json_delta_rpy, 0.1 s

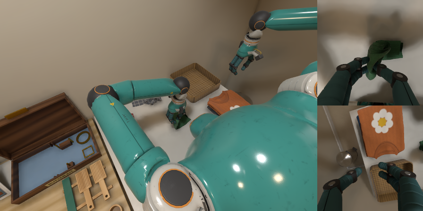R 323 -389 1021, -1 -1 -100, 18 98 -1, 37, tips 0 -27 145, 12 27 146, -12 27 146. L 336 3 880, 0 10 -99, -16 -98 -10, 4, tips 0 13 147, 12 -9 148, -12 -8 148. Base. Camera 1 254 1545, 55 -27 -79, -53 -85 -8

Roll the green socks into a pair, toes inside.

{"left": {"position": {"x": 1.6, "y": -8.4, "z": -5.9}, "rotation": {"roll": 5.9, "pitch": -0.6, "yaw": 2.8}, "grip": 0.00}}
